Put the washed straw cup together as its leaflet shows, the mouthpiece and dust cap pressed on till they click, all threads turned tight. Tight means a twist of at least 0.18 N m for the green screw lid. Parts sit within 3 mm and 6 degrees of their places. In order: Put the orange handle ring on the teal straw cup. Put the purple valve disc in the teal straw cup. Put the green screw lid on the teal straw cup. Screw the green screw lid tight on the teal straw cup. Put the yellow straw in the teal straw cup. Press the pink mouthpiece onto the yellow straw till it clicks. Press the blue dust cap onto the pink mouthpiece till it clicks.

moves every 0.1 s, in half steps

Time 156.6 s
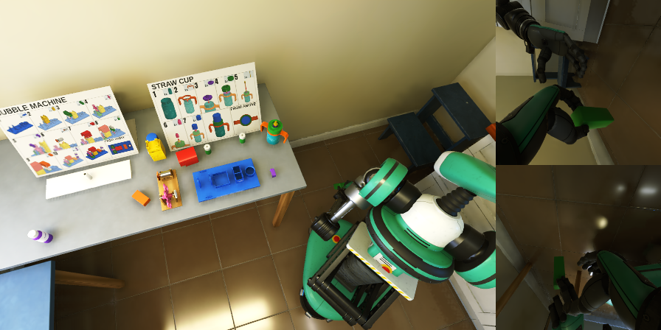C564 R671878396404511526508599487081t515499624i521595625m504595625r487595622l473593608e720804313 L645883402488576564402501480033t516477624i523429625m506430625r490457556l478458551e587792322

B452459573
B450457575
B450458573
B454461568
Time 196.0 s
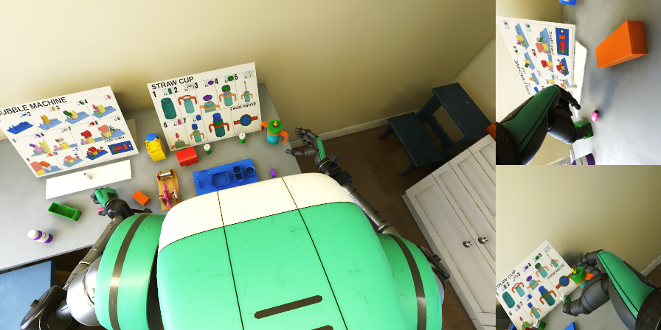C564 R546717383412524540541500591081t515499624i521595625m504595625r487595622l473593608e611683268 L366749333428567482524500403021t515479625i515428625m507457574r490460566l479461559e399671245

Lt500497499i500505499m500500499r500500499l500500499
Lt500499500i500501500m500499500r500501500l500499500
Lt500498500i500502500r500500499
L498500500t500494499i501506499m500500498r500500498l501499499
Lt500499500i500501500m499500500r500499500l501500500
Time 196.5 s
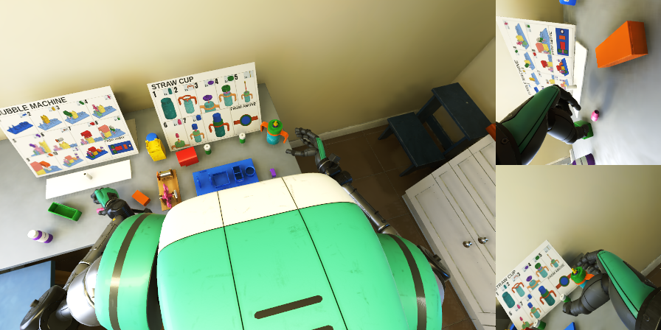C564 R546717383412524540541500591081t515499624i521595625m504595625r487595622l473593608e611683268 L366749333428567482524500403018t515477624i515431625m507456574r490460565l479460559e399671245

L498498500i500498500r500500501
Ll500501501
Lm500500501
Lt500501500
L500502500t500499500i500501500
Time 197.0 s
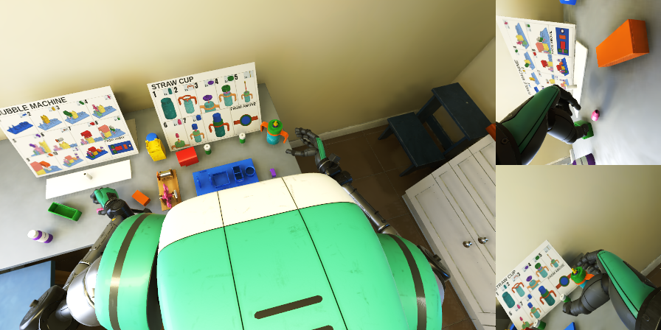C564 R546717383412524540541500591081t515499624i521595625m504595625r487595622l473593608e611683268 L366749333428567482524500403019t515477624i515429625m506457574r490460566l479461560e399671245

L492514497t500497500
L484528496t500492499i500506499m500500498r500500498l500499498
L484536496t499500500i500499500m500499500r499500500l500499500
L488536499500500500500t500497500i500503500m500500499r500500499
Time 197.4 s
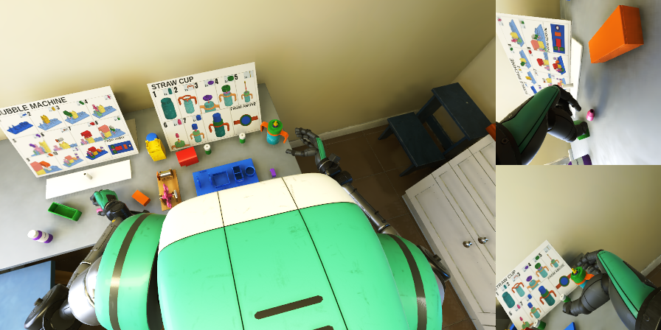C564 R546717383412524540541500591081t515499624i521595625m504595625r487595622l473593608e611683268 L363753332428567482524500403012t515472624i516432625m506456573r490460565l479460558e400673246

L494532499t500501501i499499501m500500501r500500501l500501501
L498526500t500497500i499503500
L500516500t500496500i500504500
L500506500t500495500i500505500
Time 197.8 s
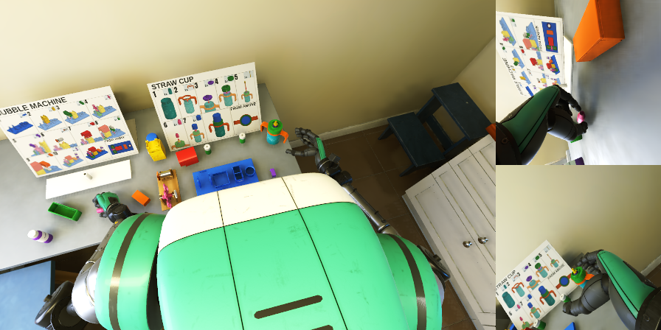C564 R546717383412524540541500591081t515499624i521595625m504595625r487595622l473593608e611683268 L362759332428567482524500403011t515471624i515433625m506457574r490460566l478461560e402676248

Lt500496500i500504500
Lt500496500i500504500
Lt500496500i500505500
Lt500496500
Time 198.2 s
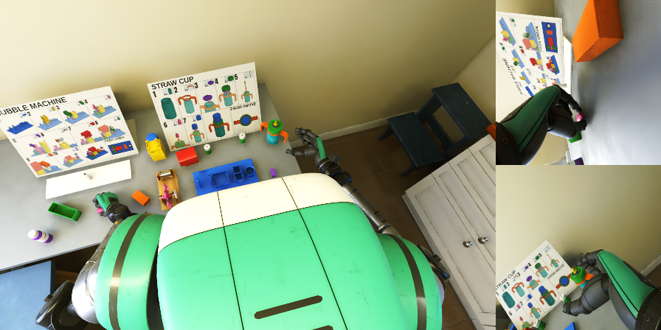C564 R546717383412524540541500591081t515499624i521595625m504595625r487595622l473593608e611683268 L362759332428567482524500403005t515467625i515437626m506457574r490460566l478461560e402676248

Lt500498499i500503499
Lt501493497i501507497m500500498r500500498l501499498
Lt501488496i502512496m500500497r500500497
Lt501487496l501499497
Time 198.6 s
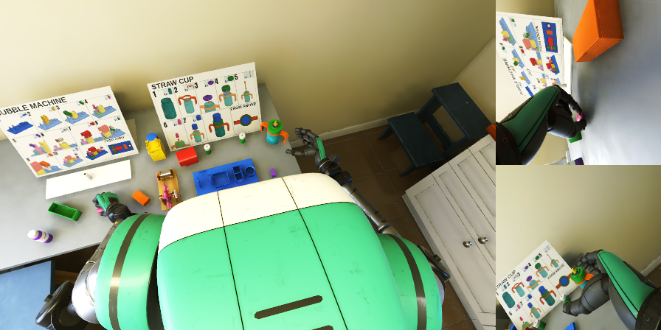C564 R546717383412524540541500591081t515499624i521595625m504595625r487595622l473593608e611683268 L362759332428567482524500403003t515466624i515439625m506456573r490460564l479461558e402676248

Lm500500497r500500497
L500486500m500500497r500500497l500500498e490488501
L500460502m500500497l500500498
L509436511500500496500m500500497r500500497l500500498
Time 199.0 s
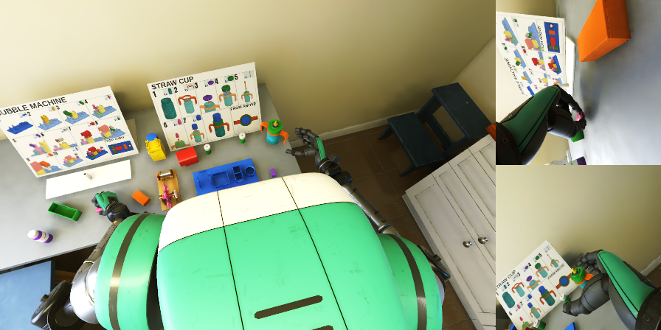C564 R546717383412524540541500591081t515499624i521595625m504595625r487595622l473593608e611682268 L362756333428567482524500403003t515465624i515439625m506456569r490460561l479460555e400673247

L531424528501502488500
L549422546500502482500m500500497r500499497l500499498
L560424555500502478500
L566426560501502474500i502512496m500500497r500499498l500499498e479478526
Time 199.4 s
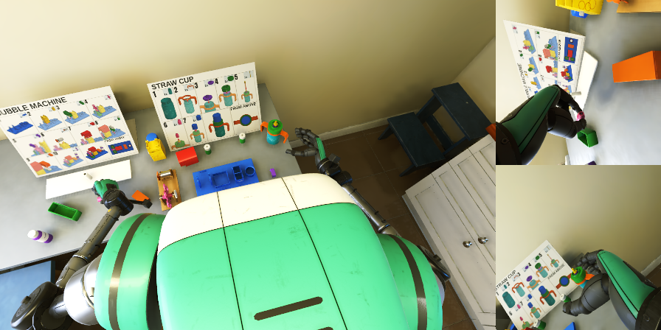C564 R546717383412524540541500591081t515499624i521595625m504595625r487595622l473593608e611682268 L371741340435575484522498402003t515465624i515439625m506456566r490459558l478459553e396667248

L568428562503502474500e480480532
L568426562503504474500
L568428560503504474500m500499498r499499499l500499499
L568430560503504474500
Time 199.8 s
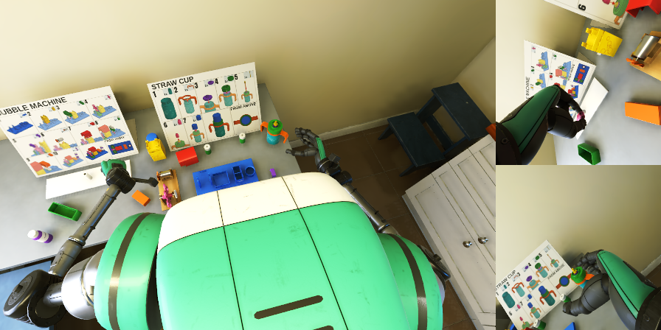C564 R546717383412524540541500591081t515499624i521595625m504595625r487595622l473593608e611682269 L384729351448584487519496402003t515465624i516439625m506456564r490459557l478459552e392664254

L572434560503502474500
L578444561501504472500t502488496r500498499
L586456560501504472500
L592470557503504472500e511516562
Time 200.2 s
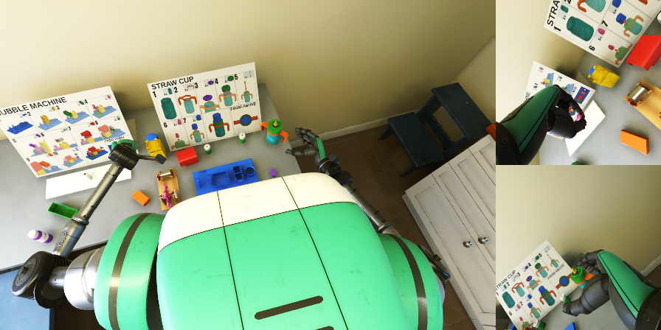C564 R546717383412524540541500591081t515499624i521595625m504595625r487595622l473593608e611682268 L402716364465593489515494401003t515465624i516439625m506455562r490457556l478458551e392666265

L599484553503504474500e522528559
L601494550503504474500
L603498550503504472500
L603500548503504472500
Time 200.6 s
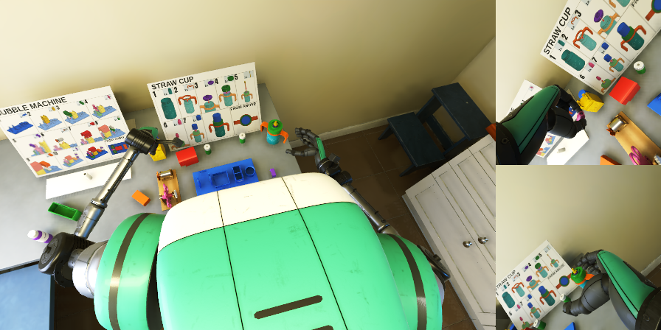C564 R546717383412524540541500591081t515499624i521595625m504595625r487595622l473593608e611683268 L422714374482598491512493401003t515465624i516439625m506455562r490457556l478458551e398673277

L603500548503504474500
L603502548503504474500
L603502548503504474500
L601502548503504474500
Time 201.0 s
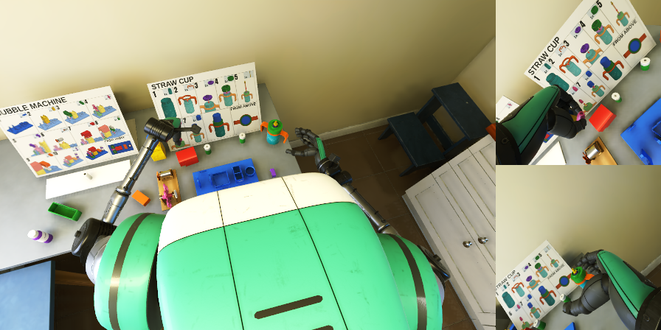C564 R546717384412524540541500591081t515499624i521595625m504595625r487595622l473593608e611683268 L444714384500600493508493401003t515465624i516439625m506455562r490457556l478458551e410680288

L601500548503504474500
L601500548503504474500
L604500546505504474500
L602502546505504476500
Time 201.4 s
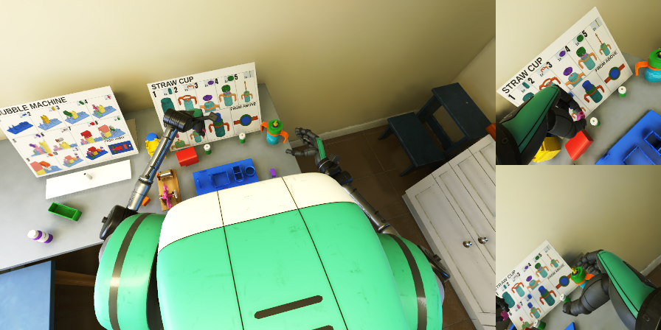C564 R546717384412524540541500591081t515499624i521595625m504595625r487595622l473593608e611683268 L465714394518598494504493400003t515465624i516439625m506455562r490457556l478458551e422684298

L601502548503504476500
L602502546503504474500
L602504542503504474500
L605506536503504474500
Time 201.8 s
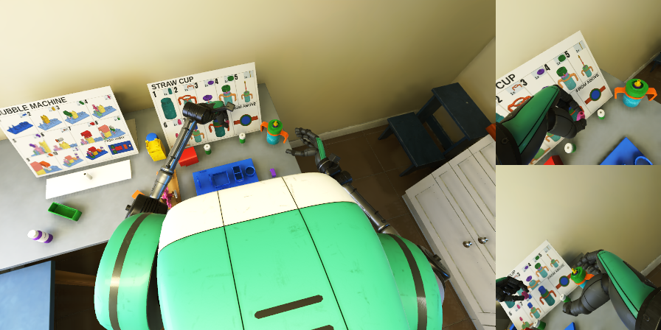C564 R546717384412524540541500591081t515499624i521595625m504595625r487595622l473593608e611683268 L486715404534594494499494400003t515465624i516439625m506455562r490457556l478458551e435685306

L607508530505502474500
L608510522505502474500
L609512516503502474500e542490521
L609512514503504474500e525478531
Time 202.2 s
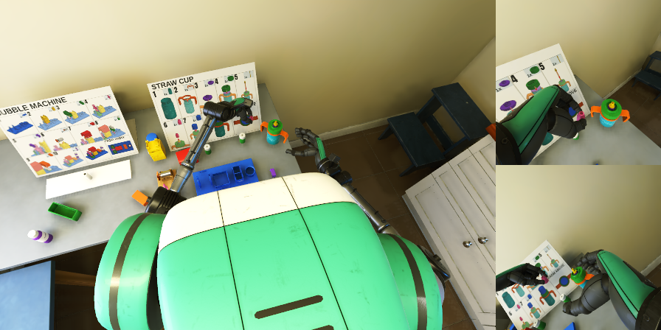C564 R546717383412524540541500591081t515499624i521595625m504595625r487595622l473593608e611683268 L509716409550586495496496400003t515465624i516439625m506455562r490457556l478458551e448684311

L605514512503502474500e523472533
L595512511503502476500e536478524
L578508509502502482500
L552508504503500488500
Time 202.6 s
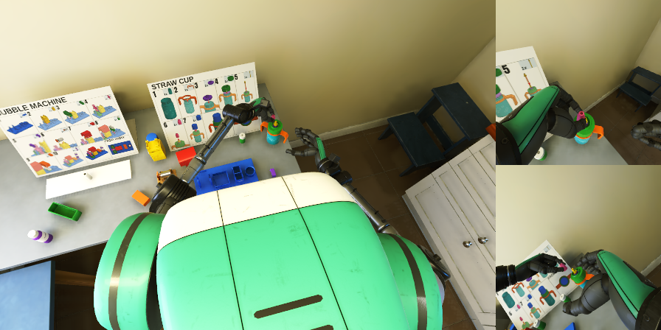C564 R546717384412524540541500591081t515499624i521595625m504595625r487595622l473593608e611682268 L529718412563578494493498400003t515465624i516439625m506455562r490457556l478458551e454679317

L524504501503500494500
L504502500
L498500500500500498500
hold
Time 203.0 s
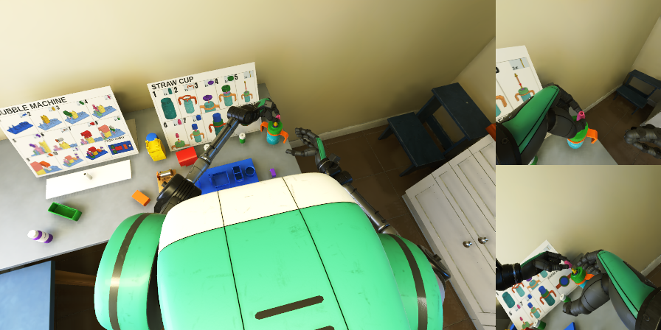C564 R546717383412524540541500591081t515499624i521595625m504595625r487595622l473593608e611682268 L532719412565576495493499400003t515465624i516439625m506455562r490457556l478458551e457679317

L500500500
hold
L498504502
L494510503502500500500
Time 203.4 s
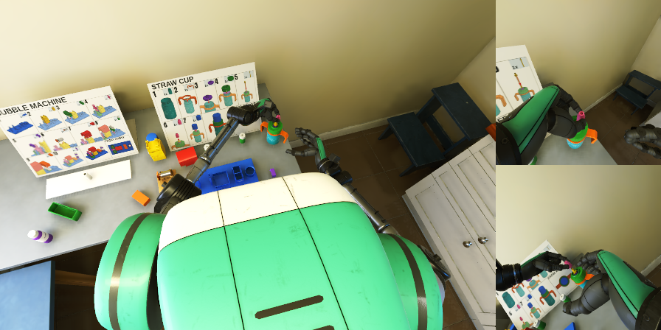C564 R546717383412524540541500591081t515499624i521595625m504595625r487595622l473593608e611682268 L532719412565576495493499400003t515465624i516439625m506455562r490457556l478458551e457679317

L491514505
L494516503
L498510502
hold
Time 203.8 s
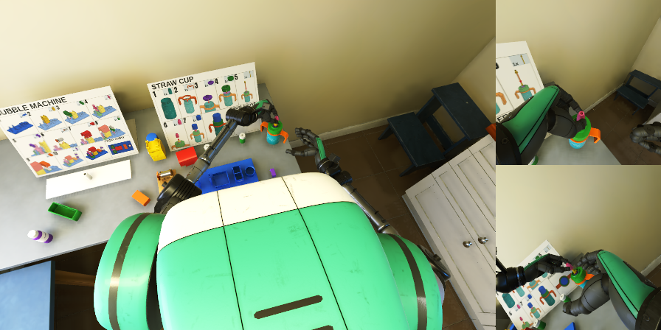C564 R546717384412524540541500591081t515499624i521595625m504595625r487595622l473593608e611682268 L531722413565576496493500400003t515465624i516439625m506455562r490457556l478458551e457679317

hold
L500504500
L500508500
L500510500
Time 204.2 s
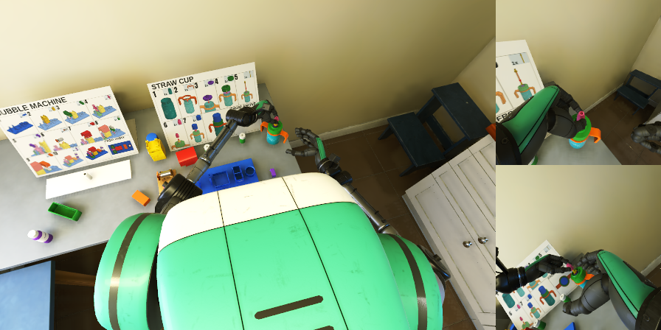C564 R546717383412524540541500591081t515499624i521595625m504595625r487595622l473593608e611682268 L531723413565576496493500400003t515465624i516439625m506455562r490457556l478458551e457679317

L500510500
L498510500
L498510498
hold
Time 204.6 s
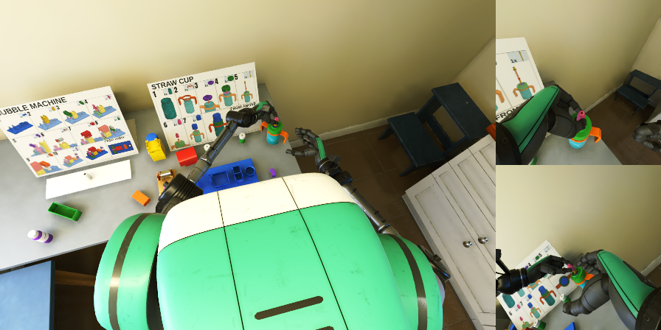C564 R546717383412524540541500591081t515499624i521595625m504595625r487595622l473593608e611682268 L531724413565575496493500400003t516465624i516439625m506455562r490457556l478458551e458679317

L500506500500500500500
L500506500
hold
hold
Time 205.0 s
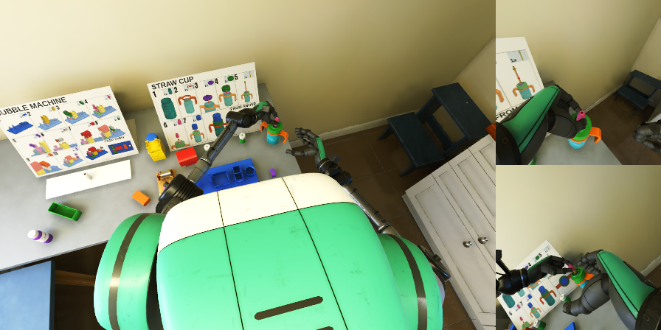C564 R546717383412524540541500591081t515499624i521595625m504595625r487595622l473593608e611682268 L531724413566575496493501400003t516465624i516439625m506455562r490457556l478458551e458679317

Lt501483494i503517494
Lt501481493i503519493
L498510498t501480493i503520492
L498516498
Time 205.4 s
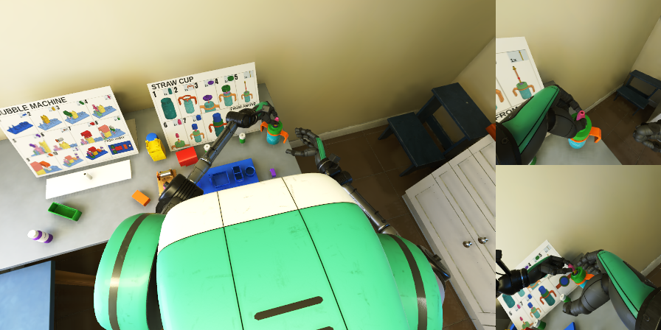C564 R546717383412524540541500591081t515499624i521595625m504595625r487595622l473593608e611682268 L531725413566575496493501400003t517465624i516439625m506455562r490457556l478458551e458679317

L498520498
L498518498
L498522498
L498524498
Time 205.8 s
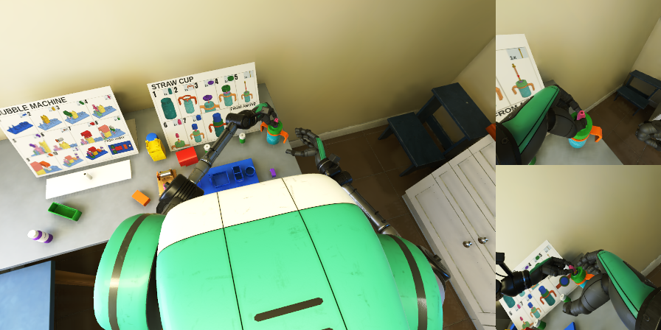C564 R546717383412524540541500591081t515499624i521595625m504595625r487595622l473593608e611682269 L531726413566575497493501400002t517465624i516439625m506455562r490457556l478458551e459679317

hold
Lt498480493
L500514496
hold
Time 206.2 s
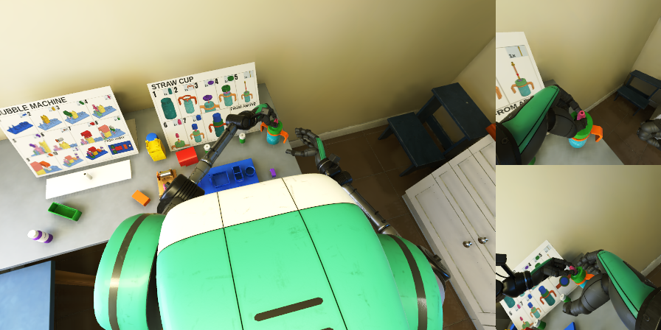C564 R546717383412524540541500591081t515499624i521595625m504595625r487595622l473593608e611682268 L531727413566575497493501400003t517465624i516440625m506455562r490457556l478458551e459679317

hold
hold
L500510498
L500504498
L498500498
